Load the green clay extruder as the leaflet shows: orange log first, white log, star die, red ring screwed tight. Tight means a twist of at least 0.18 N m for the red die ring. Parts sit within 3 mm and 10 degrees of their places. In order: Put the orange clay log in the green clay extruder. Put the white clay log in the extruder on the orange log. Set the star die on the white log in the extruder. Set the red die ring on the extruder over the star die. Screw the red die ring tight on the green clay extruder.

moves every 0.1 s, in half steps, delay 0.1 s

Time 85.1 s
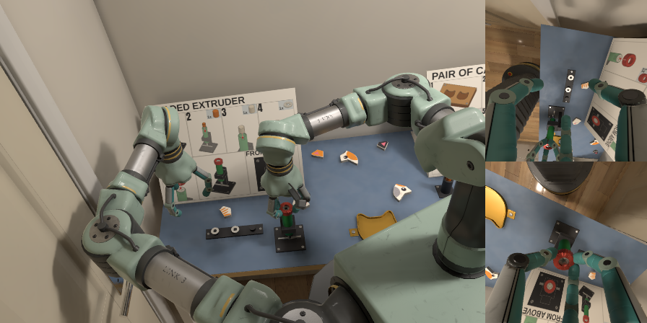C547 R492730425500600499400500508026t500476646i511515645m495519644e562666439 L433717430500600500436500576079t500548647i541476647m459476647e424659359

R510496504500482500500t500497500i502500500m498500500
R509498503500466500500t500496500i503499500m496500500
R507498501500440500500t500494500i506500500m492500500
R507498499500414500500t500498500i508500500m486497502
R506498497500394500500i508499500m485497502
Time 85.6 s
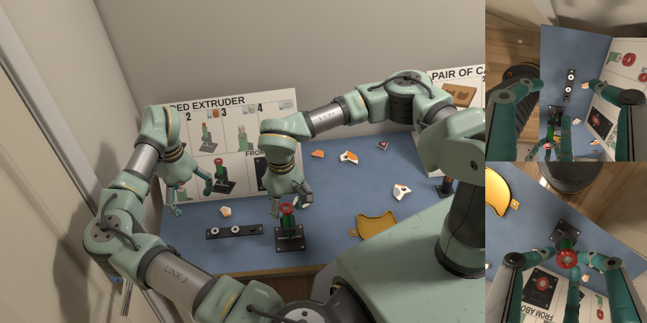C547 R493730426500600499401500486037t500471646i517519646m489522644e563664439 L434717430500600500436500576079t500548647i541476647m459476647e424659359

R503498497500382500500i509496500m487494502
R503498497499378501500i504496500m494495501
R501498499499376501500
R503496497500376500500
R501496499500388500500
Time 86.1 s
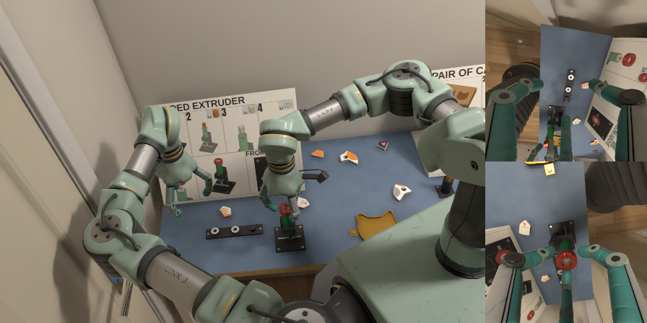C547 R493730426500600499453499412042t500472646i525515646m475515646e561657439 L434717430500600500436500576079t500548647i541476647m459476647e424659359

R503496497500424500500
hold
R504498499500488500500
hold
hold
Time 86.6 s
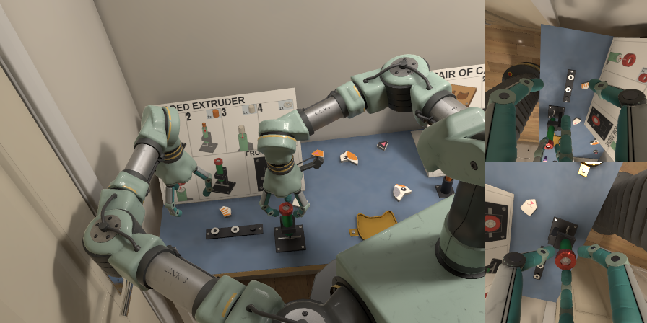C547 R493730426501600499485500401041t500472646i525514646m475515646e560655439 L434717430500600500436500576079t500548647i541476647m459476647e424659359

R503496500501502501500t500501500m500499500
R503496500503506503500t500505500i497498500m503497500
R503496500503510503500
R503498500501512501500t500505500m504498500
R503498497500520500500t500505500i497498500m504498500
R503498497500526500500t500505500i497498501m499500500
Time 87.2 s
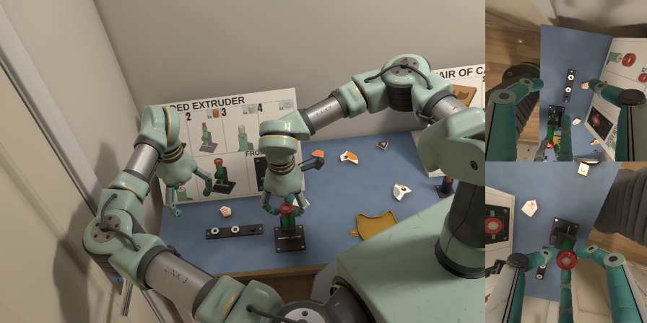C547 R493730426500600501480501402034t500477646i522513646m478513646e561655439 L434717430500600500436500576079t500548647i541476647m459476647e424659359

R503498497500532500500t500499500m499500500
R504498499500534500500t500499500i499500501
R503498497500534500500t500510496i489494495m513493495
R501498499500534500500t500518493i481490490m521488490 L503496497
R501498499500534500500t500515494i483491491m518490492
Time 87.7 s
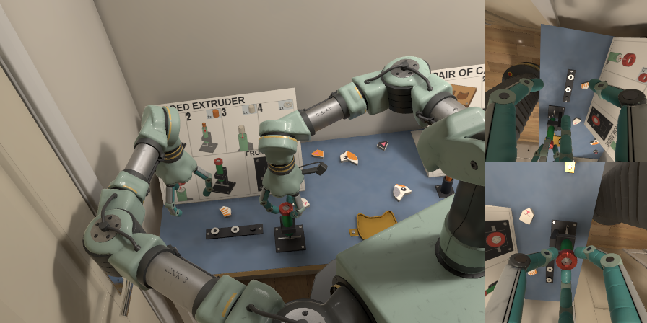C547 R493730426500600500458500409029t500480646i520511647m479512646e561657439 L434717430500600500436500576079t500548647i541476647m459476647e424659359

R503496497500534500500t500516493i480490489m519488490
R503496497501536501500t500518491i476490486m521485487
R503496497501536501500t500521489i473489484m523482485
R503496497500536500500t500523487i470488481m525480482
R504496499499534501500t500525486i467488479m527478480
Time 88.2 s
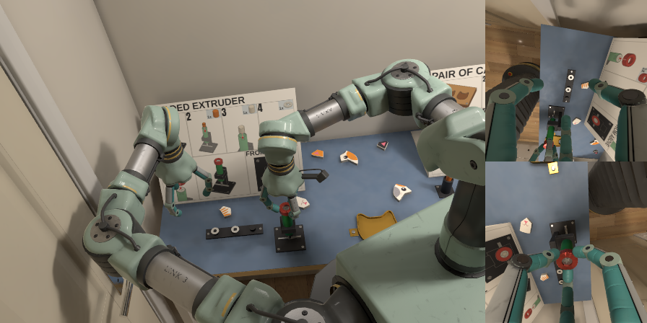C547 R493730426500600501439501421027t500481646i521508646m483514646e561658439 L433717430500600500436500576079t500548647i541476647m459476647e424659359

R503496497499528501500i466489479m526476480
R503496497500520500500t500525486i465491479m524475480
R504496496500514500500m523474480
R503496497500500500500i464493479m522473481
hold
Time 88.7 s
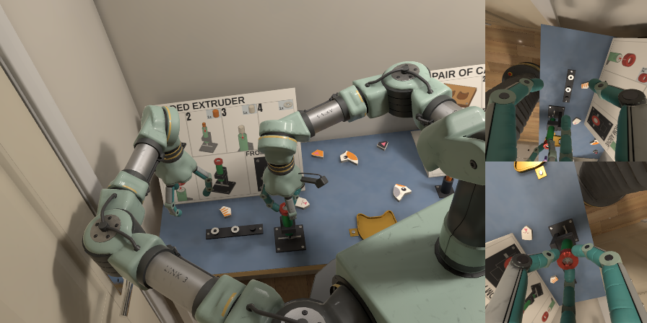C547 R493730426500600501425501434027t500481646i522506646m485516645e562659439 L433717430500600500436500576079t500548647i541476647m459476647e424659359

Rt501525486i463494479m522472480
hold
Rt501525486i463495479m521471480
Rt501523487i466492480m523474481
R504496499500500500500t500511495i483497493m511490494
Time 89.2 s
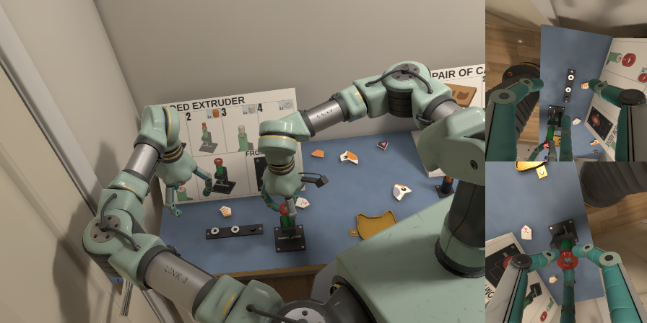C547 R493730426500600500427500431027t500481646i521507646m484515645e561659439 L433716430500600500436500576079t500548647i541476647m459476647e424659359

R504496499500498500500t500499500i500499500m500501500
Rt500498500i501501500m499501500
R504498499500502500500t500497500i502502500m497500500
R504486499501504501500t500497500i503502500m497500500
R504468499t500489500i507507500m490502500
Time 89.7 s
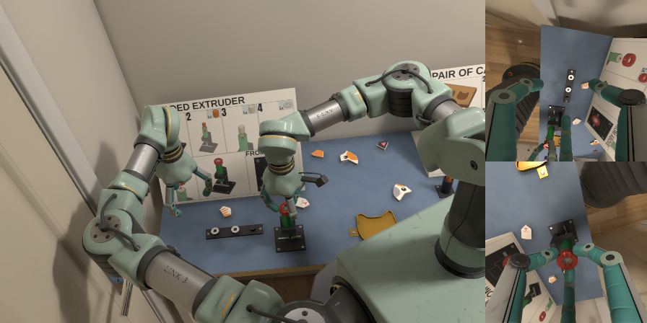C547 R493730426500600500428501431033t500477646i524508646m482517646e562659439 L433716430500600500436500576079t500548647i541476647m459476647e424659359

R510440487t500482500i513512500m481506500
R520418472t500478500i516514500m479508500
R535410447t500484500m485505500
R549414427i507506500
R554426419
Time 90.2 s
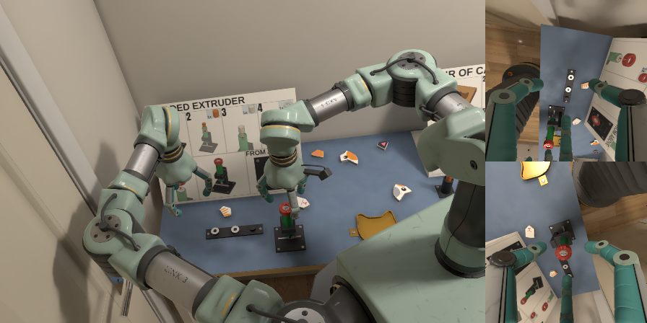C547 R496717421499600501427500432076t500454647i540522646m461524646e564650441 L433717430500600500436500576079t500548647i541476647m459476647e424659359

R552438422
R542450437
R532464453
R522478472
R513488484
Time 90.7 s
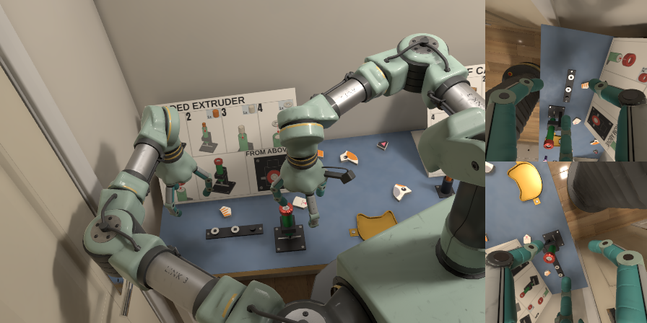C547 R505706407499600501427501432079t500452647i541523646m459524646e567644441 L433716430500600500436500576079t500548647i541476647m459476647e424659359

hold
hold
hold
hold
hold
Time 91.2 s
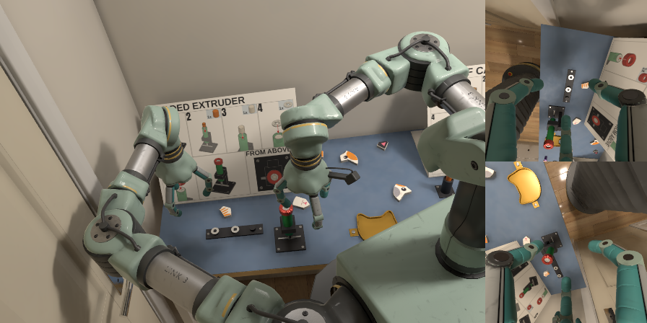C547 R506705406500600501427500432079t500452647i541523646m459524646e567644441 L434717430500600500436500576079t500548647i541476647m459476647e424659359

hold
hold
hold
hold
hold
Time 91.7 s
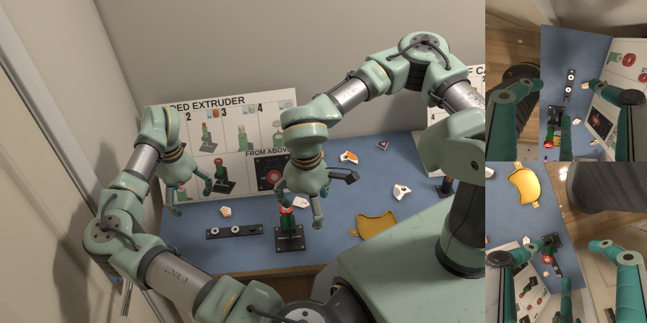C547 R506705406500600501427500432079t500452647i541523646m459524646e567644441 L433716430500600500436500576079t500548647i541476647m459476647e424659359

done
